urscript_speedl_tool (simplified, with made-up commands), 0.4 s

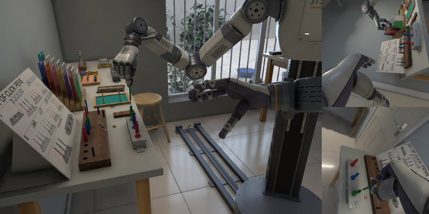R -129 264 867, -5 100 -6, -33 -7 -94, 0, tips 15 37 124, 16 55 125, 6 44 68, -10 41 61, -22 40 55. L 105 245 519, -83 52 -19, 47 49 -74, 96, tips 15 12 123, 21 -106 124, 4 -106 125, -13 -107 122, -28 -104 102. Base. Camera 453, -1 39 92, 100 4 0

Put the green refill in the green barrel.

right: speedl(in_tool([-0.001, 0.002, 0.029, 0.03, 0.03, 0.00]), a=5)
right: rq_move(255)
right: set_thumb([0.000, 0.000, 0.000])
right: set_index([0.000, 0.000, 0.000])
right: set_middle([0.000, 0.000, 0.000])
right: set_ring([0.000, 0.000, 0.000])
right: set_little([0.000, 0.000, 0.000])
left: speedl(in_tool([0.000, 0.000, 0.000, 0.00, 0.00, 0.00]), a=5)
left: rq_move(0)
left: set_thumb([0.000, 0.000, 0.000])
left: set_index([0.000, 0.000, 0.000])
left: set_middle([0.000, 0.000, 0.000])
left: set_ring([0.000, 0.000, 0.000])
left: set_little([0.000, 0.000, 0.000])
set_base([0.000, 0.000, 0.000])
